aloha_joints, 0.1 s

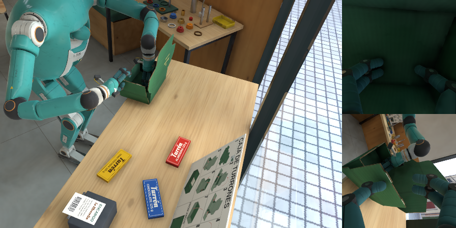R joints 34 58 -1 107 128 -58 -48, 483 -171 162, 21 97 -15, 30 8 95, 46, tips 0 -32 130, 12 31 131, -12 31 131. L joints 94 37 -65 92 71 -91 -17, 525 28 12, 10 -1 -99, -1 100 -1, 59, tips 0 39 137, 12 -37 138, -12 -38 139. Torso joints 396. Base. Camera 932 -1085 959, -17 69 -70, 94 33 10
[1.648, 0.647, -1.133, 1.609, 1.233, -1.587, -0.289, 0.47, 0.000, 0.039, 0.137, 0.012, -0.037, 0.138, -0.012, -0.038, 0.139, 0.589, 1.005, -0.009, 1.876, 2.228, -1.016, -0.845, 0.36, 0.000, -0.032, 0.130, 0.012, 0.031, 0.131, -0.012, 0.031, 0.131, 0.396, 0.000, 0.000, 0.000]

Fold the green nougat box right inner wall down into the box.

[1.644, 0.636, -1.151, 1.598, 1.218, -1.587, -0.284, 0.53, 0.000, 0.040, 0.138, 0.012, -0.050, 0.142, -0.012, -0.038, 0.139, 0.630, 0.897, -0.032, 1.858, 2.194, -1.036, -1.000, 0.36, 0.000, -0.031, 0.129, 0.012, 0.031, 0.131, -0.012, 0.031, 0.131, 0.395, 0.000, 0.000, 0.000]
